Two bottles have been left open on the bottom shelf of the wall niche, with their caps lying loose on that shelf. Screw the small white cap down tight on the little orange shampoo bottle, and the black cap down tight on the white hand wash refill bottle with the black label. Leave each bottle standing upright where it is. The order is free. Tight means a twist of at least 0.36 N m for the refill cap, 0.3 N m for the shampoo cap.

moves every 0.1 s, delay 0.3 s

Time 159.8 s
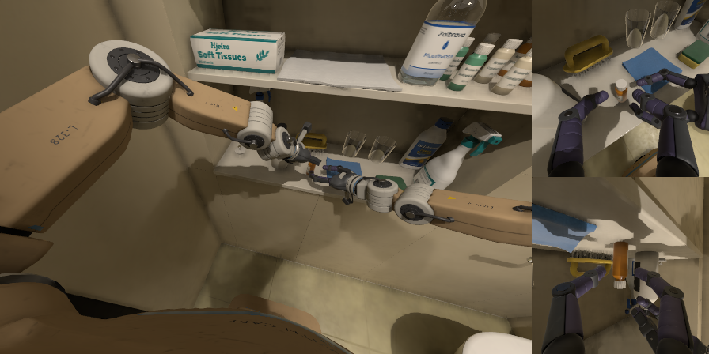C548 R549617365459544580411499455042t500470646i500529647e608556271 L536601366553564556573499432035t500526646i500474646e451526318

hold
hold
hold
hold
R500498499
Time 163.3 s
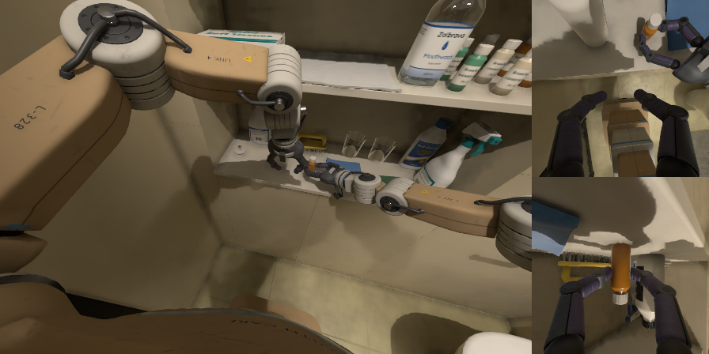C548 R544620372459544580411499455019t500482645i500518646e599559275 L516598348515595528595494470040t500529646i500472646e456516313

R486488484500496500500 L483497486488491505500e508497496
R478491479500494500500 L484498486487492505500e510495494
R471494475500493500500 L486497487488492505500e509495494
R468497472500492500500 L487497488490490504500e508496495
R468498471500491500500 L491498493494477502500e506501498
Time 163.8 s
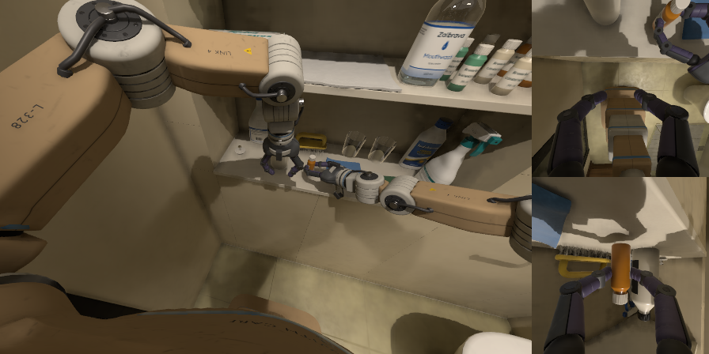C548 R542616369458544579412499453019t500482645i500518646e602556275 L510597343507599514598496482040t500529646i500472646e457515313

R467499471500491500500 L495499496497461501500e504503499
R468498472500491500500 L498499498499450500500e504502499
R467498472500491500500 L499499499500446500500e503501499
R467497472500491500500 L499499499501443500500e503501499
R469498473500492500500 L499499498501443500500
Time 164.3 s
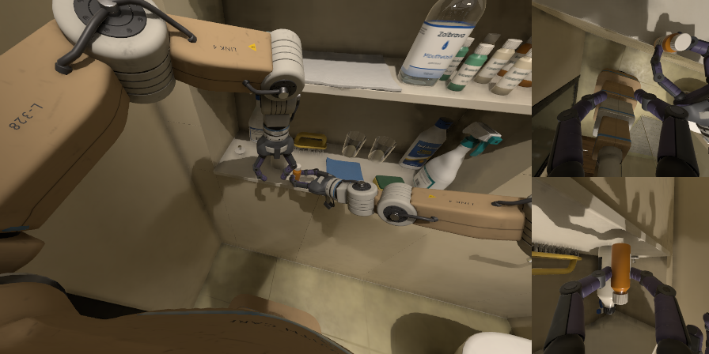C548 R526614355447544573419500442019t500482645i500518646e603555275 L505597338500600500598500518040t500529646i500472646e459513311

R474499476500493500500e492500504 L499499498500444500500e503503500
R478498480500494500500e492499504 L499499499500444499500e503500499
R485498487500495500500e494500503 L499501499500444500500e503501499
R490499491e496501502 L499504498500444500500e502505501
L499507498500444500500e502507501
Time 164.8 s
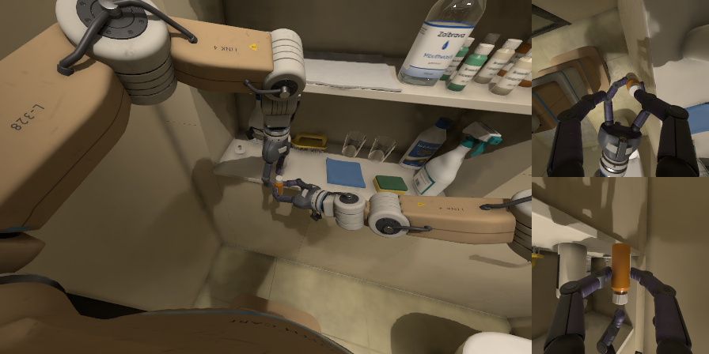C548 R510614342438544565428500431019t500482645i500518646e600556276 L506597338500600500539500592040t500529646i500472646e459513311

R498498498500499500500 L499510498500444499500e501510503
L499511499500443499500e502510503
L499511499500444500500e502511503
L499509498500452500500e503509502
L499506498500464500500e500508502
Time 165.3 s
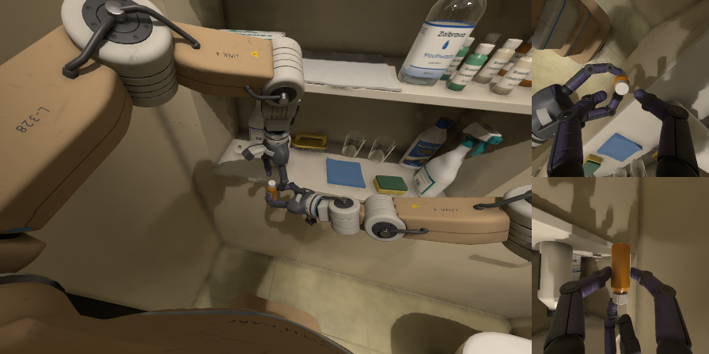C548 R505614338435544562431499427019t500482645i500518646e598555277 L506600338500600500443500582040t500529646i500472646e459514312

L498502499500481500500
L499500499500493500500
hold
hold
L496498499499500499500
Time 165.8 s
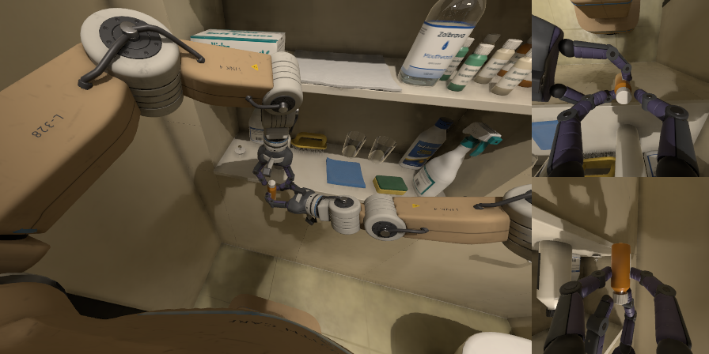C548 R505614338434544561432499427019t500482645i500518646e598555277 L505604338500600500403500523040t500529646i500472646e459518313

L494497500499500498500t500497499i500505499
L495497499499500498500t500496500i500504500
L497498499t500496500i500504500
Lt500497501i500504501
Lt500496500i500504500
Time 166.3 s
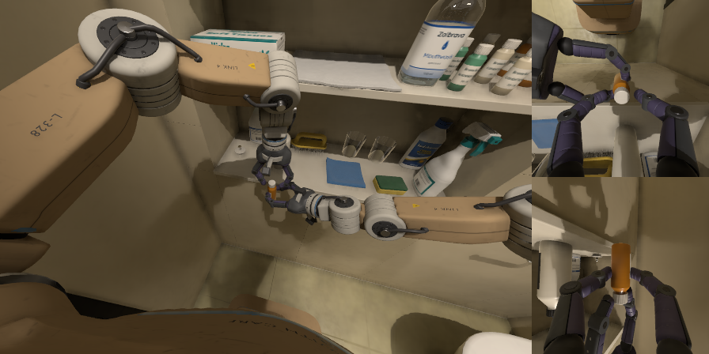C548 R505614338434544561432499427019t500482645i500518646e598555277 L505604339501600499403501523038t500528646i500473646e458518314

Lt500496500i500504500
Lt500495500i500505500
Lt500495500i500505500
Lt500496500i500505500
Lt500495500i500501500
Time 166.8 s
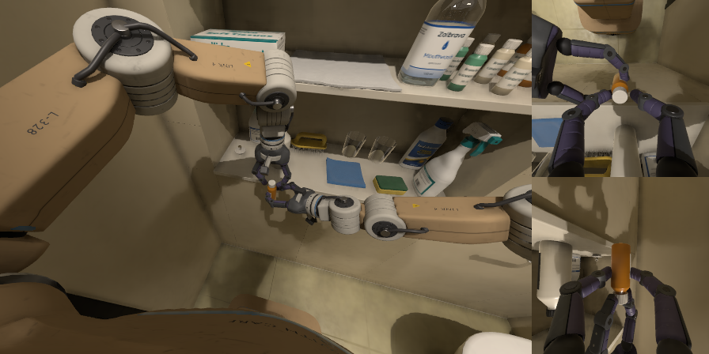C548 R506614338434544561432499427019t500482645i500518646e598555277 L504604339502600499403502523026t500522646i500479646e457518314

Lt500497499i500505498
Lt500494497i500511495
Lt500491496i500518493
Lt500490496
Rt500531483i500453467 L499498498500502500500i500515494
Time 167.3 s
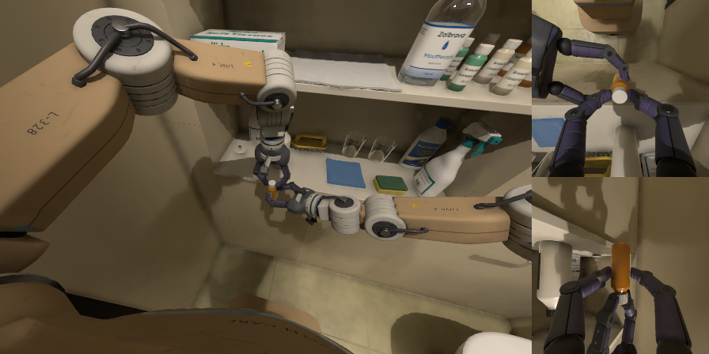C548 R506614338434544561432499427019t500482645i500518646e598555277 L504604339502600499403502523019t500517646i500482647e457518314

L499498498500512500500
L499499499500524500500
L499499499501539499500
L499499498501549499500
L499498498501555499500
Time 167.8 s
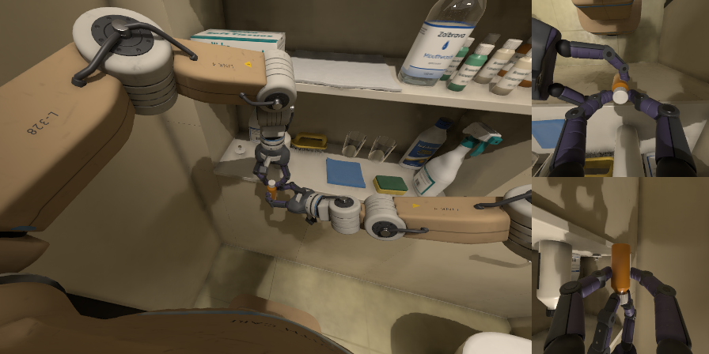C548 R505614338434544561432499427019t500482645i500518646e598555277 L504604339502600498404502529017t500517646i500484646e457518314

L499498499501555499500e505489494
L499499499501556499500
L499499498501555499500
L499499498501556499500e503499498
L499498499501557499500e502502500
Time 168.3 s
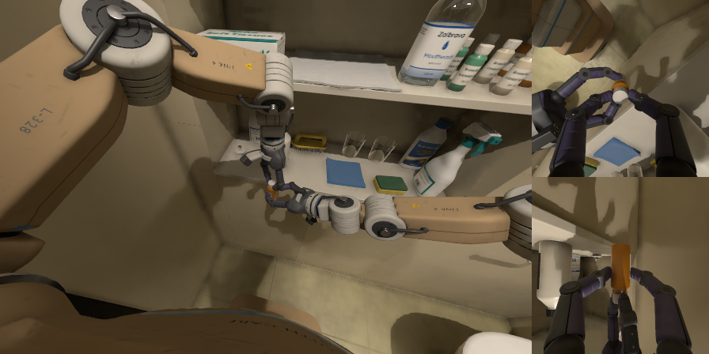C548 R505614338434544561431499427019t500482645i500518646e598555277 L504604339502600498458502591017t500517646i500484646e458513312

L499499499501556499500e502502500
L499498499502556499500e502501500
L499499498502556499500e501501500
L499499499501556499500e501504501
L499499499501556499500e502502500
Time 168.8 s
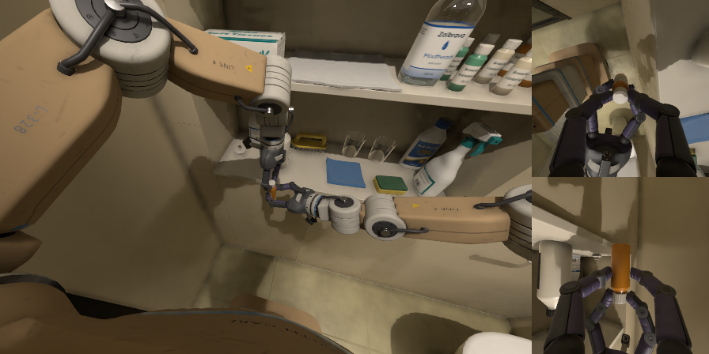C548 R506614338434544561431499427019t500482645i500518646e598555277 L504604339502600498553501585017t500517646i500484646e459511311

L499498499501555499500e502502500
L499498499501556499500e503502500
L499499498501556500500e503503500
L499499498502557499500
L499499499501555499500e502501499
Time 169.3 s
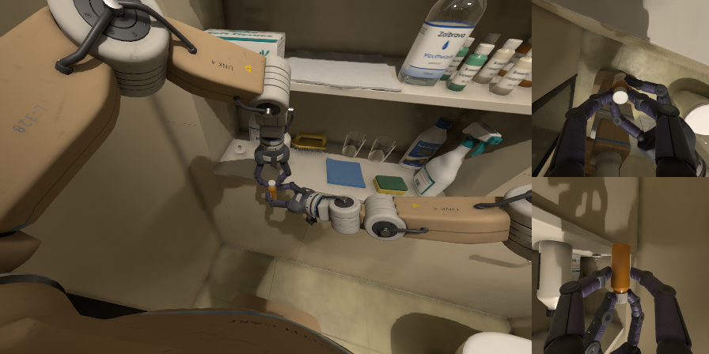C548 R505614338434544561431499427019t500482645i500518646e598555277 L504604339502600498600498501017t500517646i500484646e458511311

L499498499501544500500
L500499499501534500500
L499498498500519500500
L499498498
hold
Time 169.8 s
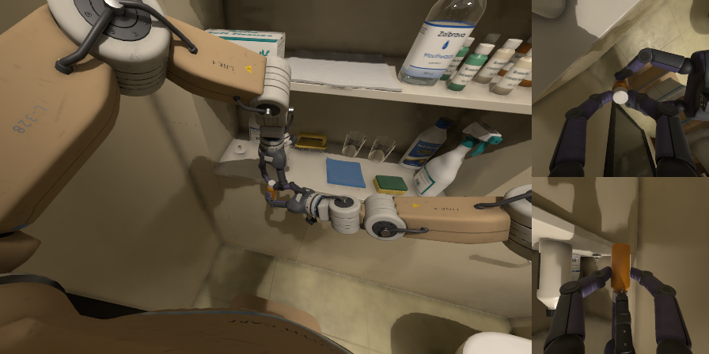C548 R506614338434544561431499427019t500482645i500518646e598555277 L504604339502600499560498420017t500517646i500484646e459510310

hold
Lt500495498i500507498
Lt500501500i500501500
Lt500502500i500498500
Lt500504500i500496500
